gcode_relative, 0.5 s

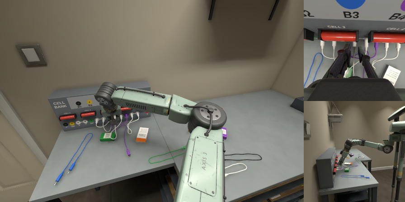R 708 369 71, 41 26 -88, 54 -84 0, 20. Base. Camera 242 24 519, 82 23 -53, 27 -96 0

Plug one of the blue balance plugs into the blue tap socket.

G91 G1 X-73.5 Y-34.8 Z46.9 A-2.8 B4.1 C36.1 S20.4
